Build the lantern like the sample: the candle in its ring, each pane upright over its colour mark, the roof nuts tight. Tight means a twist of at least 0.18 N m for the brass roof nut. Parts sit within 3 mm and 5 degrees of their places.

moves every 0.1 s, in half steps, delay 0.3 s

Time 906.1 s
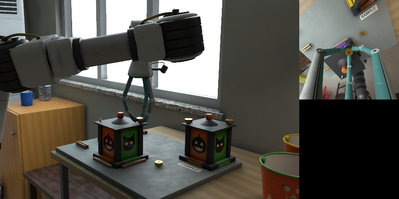C510 R493567511500600500456500410021t500483698i515507699m485509699e515499425

R496498501500662500500
R498498501500662500500e495484497
R498496501500662500500
R498496501500664500500
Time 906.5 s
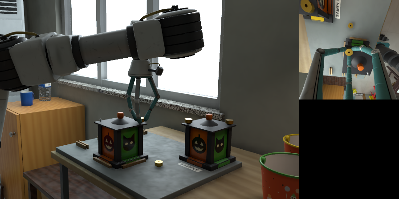C510 R493567511500600500402500478021t500483698i515507699m485509699e515497425

R498498501500656500500
R498498501500614500500
R498498501500566500500t500507498i486495496m512492496
Rt500509497i485494495m514491495
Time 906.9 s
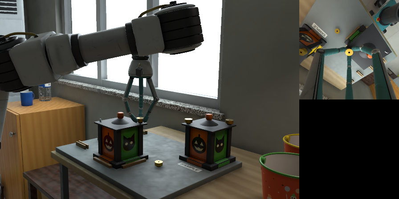C510 R493568511500600500421500561021t500483698i515507699m485509699e514494425

Rt500510497i483493494m516490494
R498496501500504500500
Rt500506498i488497496m510493496
hold
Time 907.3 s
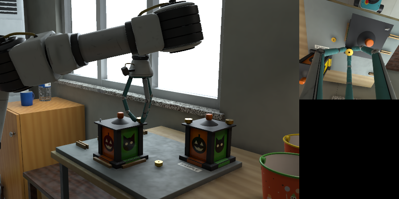C510 R493568511500600500459500591021t500484698i515507699m486509699e514494425

R496498501500498500500t500504499i490498497m507495497
R496498501500490500500t500502499i497499499m503498499
R497498499500474500500t500499500i501500500m499500500
R497498499500434500500t500499500m499501500e499500496
